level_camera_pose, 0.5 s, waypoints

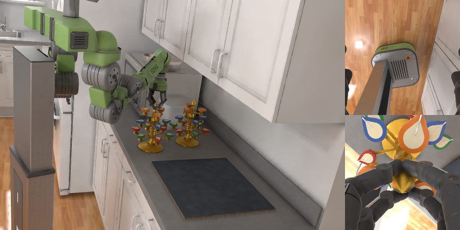R -2 656 1878, 0 100 1, 94 1 -35, 0, tips 18 -6 146, 18 5 144, -18 11 145, -18 0 142. L -569 765 2067, 0 100 0, 92 0 39, 126, tips 18 74 147, 18 -74 147, -18 -74 147, -18 74 147. Base. Camera 893, 4 35 94, 99 -13 0
R499664720500600501594501465000t500500500i500500500m500500500r500500500 L358691767500600500592500539126t500500500i500500500m500500500r500500500 B500500500

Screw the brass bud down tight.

R500664720500600500599500489000t497516492i499490495m500488495r501493502
